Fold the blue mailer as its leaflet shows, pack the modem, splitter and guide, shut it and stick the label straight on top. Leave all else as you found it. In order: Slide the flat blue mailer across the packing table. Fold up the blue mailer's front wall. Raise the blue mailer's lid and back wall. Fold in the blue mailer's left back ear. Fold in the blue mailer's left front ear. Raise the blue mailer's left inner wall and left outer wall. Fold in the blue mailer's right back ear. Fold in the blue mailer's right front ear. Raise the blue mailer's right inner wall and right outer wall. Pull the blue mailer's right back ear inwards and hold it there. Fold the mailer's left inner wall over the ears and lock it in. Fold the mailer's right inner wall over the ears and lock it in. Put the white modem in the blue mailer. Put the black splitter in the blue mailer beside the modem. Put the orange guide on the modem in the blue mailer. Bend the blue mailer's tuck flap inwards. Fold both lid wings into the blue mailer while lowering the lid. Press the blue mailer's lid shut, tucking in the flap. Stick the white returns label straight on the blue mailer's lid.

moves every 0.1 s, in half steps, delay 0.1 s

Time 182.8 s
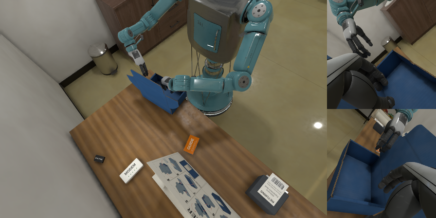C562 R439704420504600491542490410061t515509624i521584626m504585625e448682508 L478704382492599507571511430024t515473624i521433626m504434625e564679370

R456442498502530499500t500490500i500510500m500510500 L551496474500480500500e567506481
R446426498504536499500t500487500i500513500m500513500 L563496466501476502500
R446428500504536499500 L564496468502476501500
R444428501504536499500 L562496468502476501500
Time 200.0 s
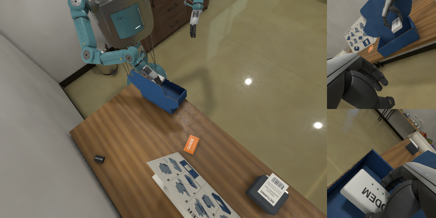C562 R455714402500600500579500438053t516514624i521582625m504582625e365677434 L519700486498599486520514597024t515473624i521433626m504434625e521660587

hold
R500504500
R504534505
R507570509t500516498m501494499
R507588509
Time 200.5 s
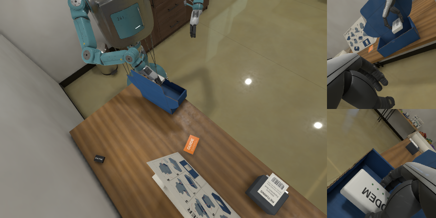C562 R455717403500600500579500438053t516514624i521582625m504582625e365678435 L519700486498599486520514597024t515473624i521433626m504434625e521660587

R503586503
R500570500
R498550501
R500526500
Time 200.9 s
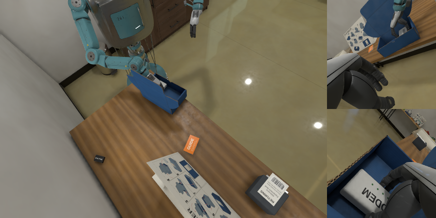C562 R456734404500600500579500438053t515514624i521582625m505582625e367684440 L519700486498599486520514597024t515473624i521433626m504434625e521660587

R500510500
hold
hold
hold
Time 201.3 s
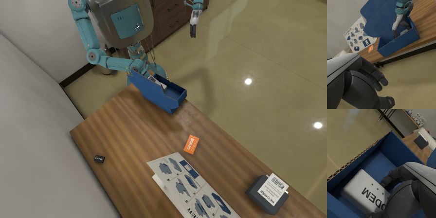C562 R456738404500600500579500438053t515514624i521582625m505582625e367685441 L519700486498599486520514597024t515473624i521433626m504434625e521660587

hold
hold
R499496498
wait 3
R500500500t501508499i500495500m500497500
Rt501500500i500499500m500499500
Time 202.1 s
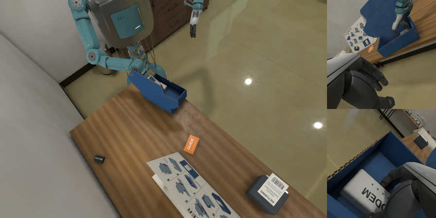C562 R455738403500600500579500438053t515514624i521582625m505582625e367685440 L519700486498599486520514597024t515473624i521433626m504434625e521660587

Rt500499500i500501500m500501500
Rt500499500i500502500m500502500
Rt499499500i500502500m500503500
Rt500498500i500503500m500503500
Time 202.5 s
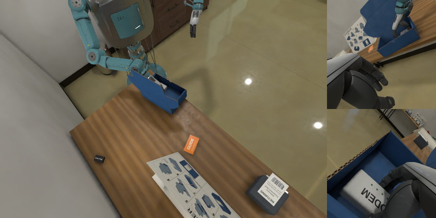C562 R455738403500600500579500438057t516511624i521583625m505583626e367685440 L519700486498599486520514597024t515473624i521433626m504434625e521660587

Rt500492500i500507500m500507500
Rt500493500i500505500m500505500
hold
hold
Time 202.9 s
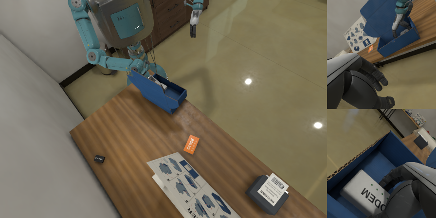C562 R456738403500600500579500438069t515506625i521589625m505590626e367685440 L519700486498599486520514597024t515473624i521433626m504434625e521660587

hold
Rm499500500
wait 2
R500456500t500503500i500498500m500499500
R500412500t500509500i500494500m500497499e491470474
R500390500t500503500i500498500m500499500
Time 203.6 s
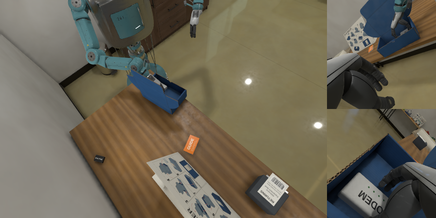C562 R456731403501600500579499438069t515505624i521588625m504590625e366684440 L519700486498599486520514597024t515473624i521433626m504434625e521660587

R498392501t500498500i500501500
R500392500
R500394500
R500394500
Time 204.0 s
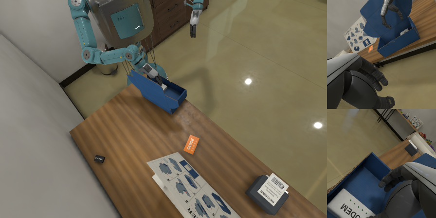C562 R455708404501600500579499438067t515506625i521588625m504589625e366676434 L519700486498599486520514597024t515473624i521433626m504434625e521660587

R500392500
R500392500
R502392499e519440480
R500394500e520436482
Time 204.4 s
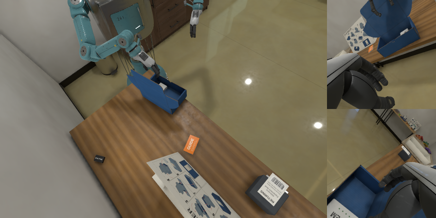C562 R455686404501600500579500438068t515506625i521588625m504589625e369667430 L519700486498599486520514597024t515473624i521433626m504434625e521660587

R500394500
R500394500
R500400500
R500436500
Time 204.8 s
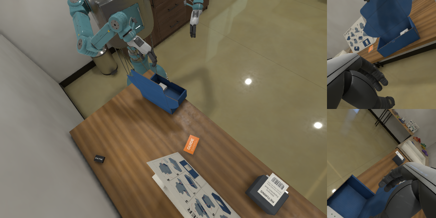C562 R455663404500600500579500438068t515505625i521588625m504589625e373653427 L519700486498599486520514597024t515473624i521433626m504434625e521660587

hold
hold
hold
hold
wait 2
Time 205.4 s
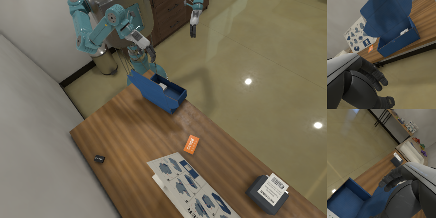C562 R455657404500600500579500438068t515506625i521588625m504589625e375648426 L519700486498599486520514597024t515473624i521433626m504434625e521660587

hold
B501497502
B505488506
B510477512
B514465519
R498502494 B518455524
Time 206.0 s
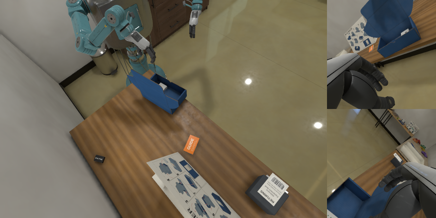C562 R455657401500600500580500440068t515505625i521588625m504589625e374648422 L517700484498599486518514597024t515473624i521433626m504434625e517660585

B521449528
B524445531
B524443532
B524444531
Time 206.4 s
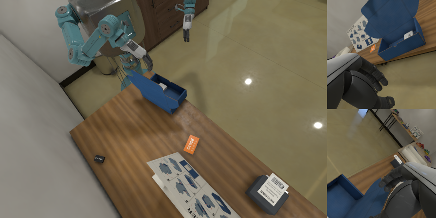C562 R452657387500600500585500447068t515505625i521588625m504589625e370648402 L507700476499599486510514598024t515473624i521433626m504434625e498660576

R498500501 B522448528
B519455525
B515464520
B510474514
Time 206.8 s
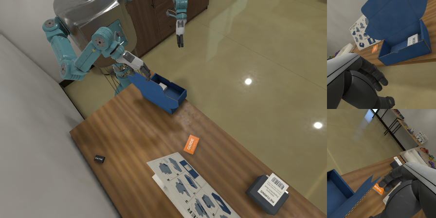C562 R449658372500600500589500454068t515505625i521588625m504589625e366648380 L496700466501599486501514599024t515473624i521433626m504434625e479660565

B506486508
hold
hold
hold
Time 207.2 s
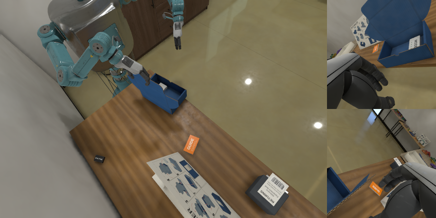C562 R449658368500600500590500457068t515505625i521588625m504589625e366648373 L493700462501599486498514599024t515473624i521433626m504434625e474660561

hold
hold
hold
hold
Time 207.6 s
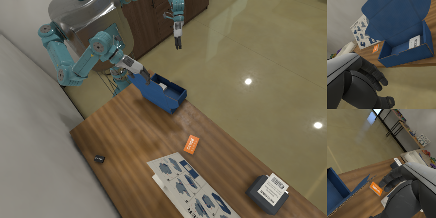C562 R449658368500600500590500457068t515505625i521588625m504589625e366648373 L494700463501599486498514599024t515473624i521433626m504434625e474660562

hold
R472522474499514502500
R444544449497528505500
R432554436498534507500
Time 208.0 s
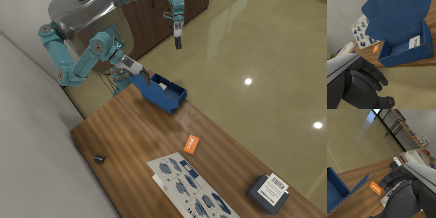C562 R447659367500600500589500454068t515505625i521588625m504589625e364649372 L494700463501599486498514599024t515473624i521433626m504434625e474660562

R433554438498534507500
R434554440498534507500
R434554440498534507500
R435552437498532507500
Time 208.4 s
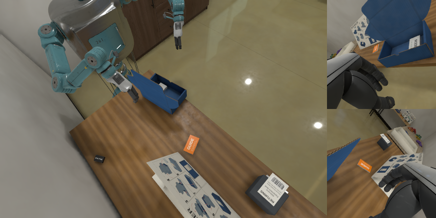C562 R433671353495600499574503433068t515505625i521588625m504589625e353657368 L494700463501599486498514599024t515473624i521433626m504434625e474660562

R435552437498532507500
R433554438497534505500
R434554440495534505500e453516494
R435552439496534507500
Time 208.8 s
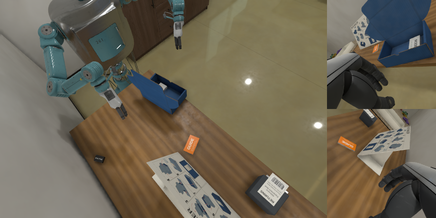C562 R418682340491600499556504417068t515505625i521588625m504589625e342662367 L494700463501599486498514599024t515473624i521433626m504434625e474660562

R435552437498534507500
R435552437498534507500
R433554438498534507500
R434554440495532505500
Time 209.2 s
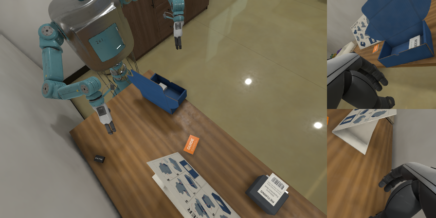C562 R404693327485599500533505406068t515505625i521588625m504589625e334665367 L494700463501599486498514599024t515473624i521433626m504434625e474660562

R433552438495532505500
R435552437498534507500
R435552437498534507500
R435554439496532507500e498502501
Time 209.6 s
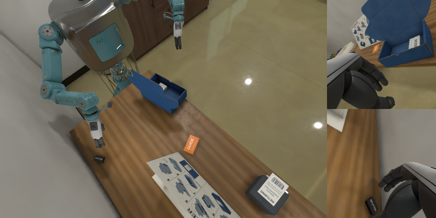C562 R389704313481598502508504400068t515505625i521588625m504589625e330667367 L494700463501599486498514599024t515473624i521433626m504434625e474660562

R433554438495532505500e504500501
R432552436495534505500e515500502
R438550442497532505500
R463530465497520503500
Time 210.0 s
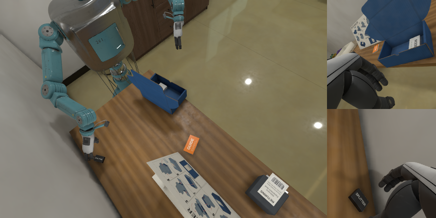C562 R375716300478597505483502401068t515505625i521588625m504589625e332668368 L494700463501599486498514599024t515473624i521433626m504434625e474660562

hold
R500500500
hold
hold
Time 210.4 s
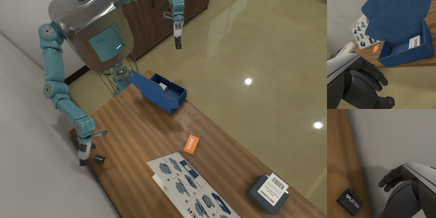C562 R370720296477597506475500403068t515505625i521588625m504589625e334668368 L494700463501599486498514599024t515473624i521433626m504434625e474660562

hold
R502498501
hold
hold
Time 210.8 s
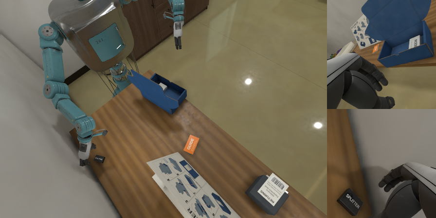C562 R370720296477597506475500403068t515505625i521588625m504589625e334668368 L494700463501599486498514599024t515473624i521433626m504434625e474660562

R502500499
hold
hold
R507532496t500504500i500495500m500495500
R514562492
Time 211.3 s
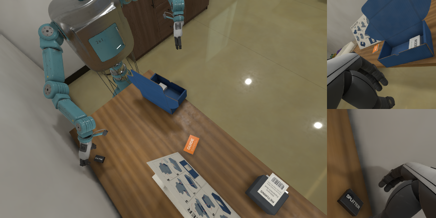C562 R370720296477597506475500403068t515506625i521588625m504589625e335668368 L494700463501599486498514599024t515473624i521433626m504434625e474660562

R514572492t500504500i500495500m500495500
R509564493500498500500t500504500i500495500m500495500
R499554498t500504500i500495500m500495500
R494544502t500504500i500495500m500495500
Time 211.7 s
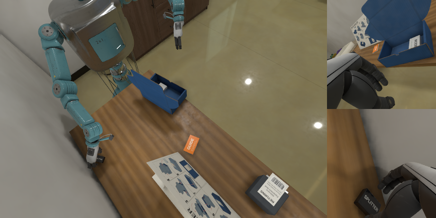C562 R373735294477597506476501403056t516511625i521581625m504582626e344670371 L494700463501599486498514599024t515473624i521433626m504434625e474660562

R496526501t500504500i500495500m500495500
R498510501t500504500i500495500m500495500
Rt500504500i500495500m500494500
Rt499504500i500495500m500494500
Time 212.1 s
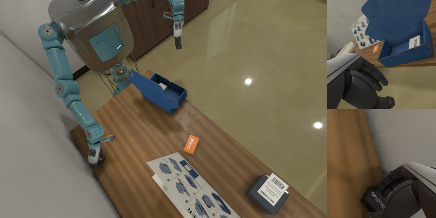C562 R372739294477597506476500403045t516515625i521576626m504575626e347671372 L494700463501599486498514599024t515473624i521433626m504434625e474660562

Rt499504500i500495500m500494500
Rt500505500i500494500m500494500
Rt500505500i500494500m500494500
Rt500501500i500494500m500499500
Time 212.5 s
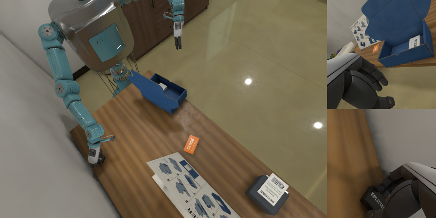C562 R372739294477597505476500403035t515520625i521571626m504568626e346671372 L494700463501599486498514599024t515473624i521433626m504434625e474660562

Ri500493500
Ri500495499
Rt501508499m500496499
Rt501516497i500493497m500494498
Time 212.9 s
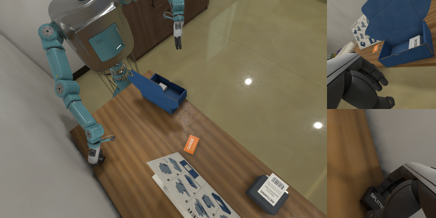C562 R372739294477597505476500403034t515519625i521567626m504568626e346671372 L494700463501599486498514599024t515473624i521433626m504434625e474660562

R501498502t502520496i500490497m500493498
R501470502t501518496
R505438503500498500500t501515497i500491498
R521426517500492500500t500512497i500493498m501495498
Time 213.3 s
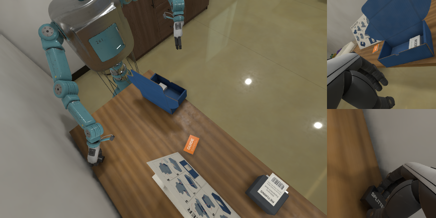C562 R372735295477597506476500403031t515521625i521567625m504567626e345671371 L494700463501599486498514599024t515473624i521433626m504434625e474660562

R540428533500484500500t500513497i500492498
R558432546501478502500t501515497i499491498m500494498e477490492
R569436556501474502500t501517497i499490498e492488492
R575438560502472499500t501518496m500493498e503488495
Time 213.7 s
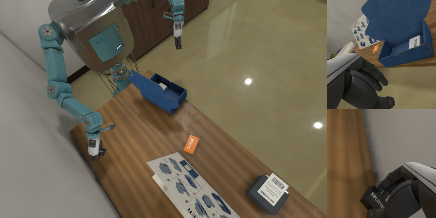C562 R382720302476597502489499401031t515521624i521567625m504567625e337670369 L494700463501599486498514599024t515473624i521433626m504434625e474660562

R577438560502472499500t501517496
R577436560500472500500
R577436560500472500500t501515497i500491498m500494498
R577436560502470499500t501512498i500493498m500495498
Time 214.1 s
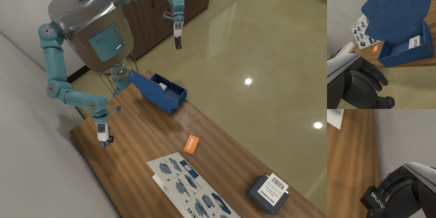C562 R398706315476597497510499400031t515521624i521567626m504567626e339668368 L494700463501599486498514599024t515473624i521433626m504434625e474660562

R577438560502470499500
R574438558501472502500
R574438558501472502500e546470502
R577436560500472500500e547466504
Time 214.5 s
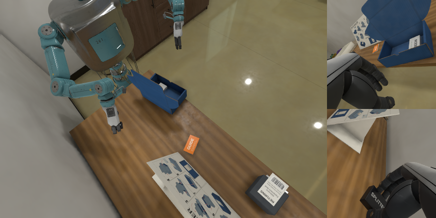C562 R414693327477597492531500405031t515521625i521567625m504567625e347664369 L494700463501599486498514599024t515473624i521433626m504434625e474660562

R577436560500472500500
R574438558502472499500
R574438558502472499500
R574438558500470500500
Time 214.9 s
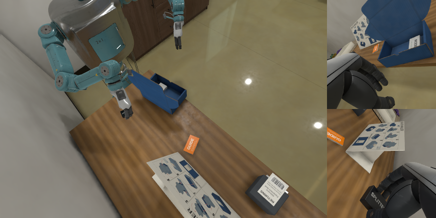C562 R431679339479597488550500413031t515521625i521567625m504567625e358657371 L494700463501599486498514599024t515473624i521433626m504434625e474660562

R574436558499470498500
R575436560499472498500
R577436560500472500500
R577438560500470500500
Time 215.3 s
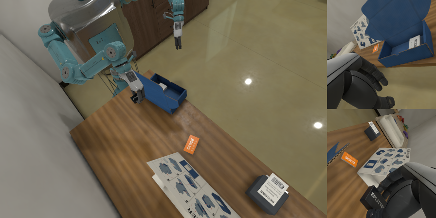C562 R447666352482597483567500426031t515521625i521567625m504567625e370649376 L494700463501599486498514599024t515473624i521433626m504434625e474660562

R569442556499472498500
R543462534499484498500
hold
hold
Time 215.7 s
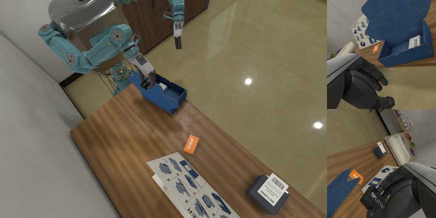C562 R459656361485597481578500437031t515521625i521567625m504567625e381639384 L494700463501599486498514599024t515473624i521433626m504434625e474660562

hold
hold
hold
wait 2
R498500501
